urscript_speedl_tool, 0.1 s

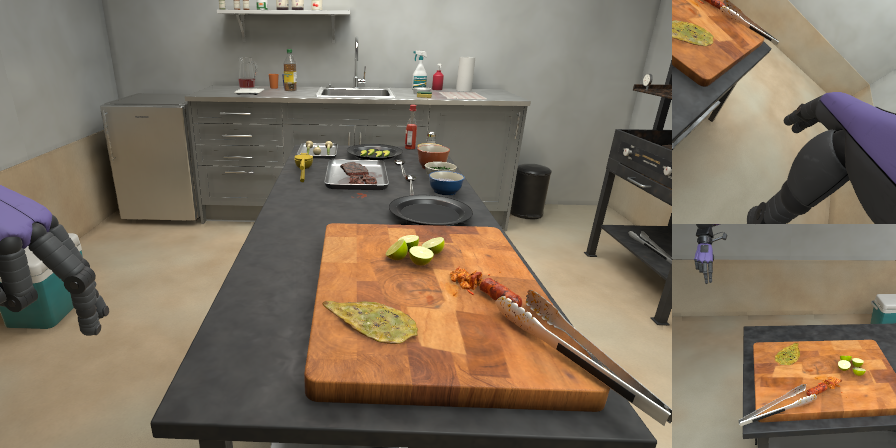R -251 215 320, 0 100 0, 100 0 -4, 93, tips 15 -10 122, 23 103 119, 6 105 123, -9 32 81, -19 33 73. Base. Camera 482, 0 39 92, 100 -1 0

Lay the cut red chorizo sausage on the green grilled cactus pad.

speedl(in_tool([0.031, 0.113, 0.034, 0.05, 0.08, -0.09]), a=5)
rq_move(46)
set_thumb([0.000, 0.024, 0.001])
set_index([0.000, -0.020, 0.005])
set_middle([0.000, -0.033, 0.000])
set_ring([0.000, 0.000, 0.000])
set_little([0.000, 0.000, 0.000])
set_base([0.000, 0.000, 0.00])
